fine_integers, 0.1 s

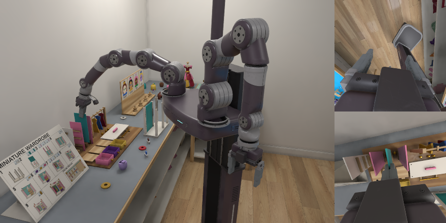R 492 -599 234, 22 -18 -96, -64 -77 0, 3. L 45 374 289, 0 0 -100, 33 -94 0, 94. Base. Camera 616 983 867, -38 -85 -38, -91 41 -1
49238,-59889,23388,28333,-10303,4078,291,4484,37417,28932,30921,5311,-5,9400,0,0,0

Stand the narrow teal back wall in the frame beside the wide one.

47154,-58475,25663,27942,-11138,4004,0,4472,37436,28929,30912,5308,7,9400,5,10,2
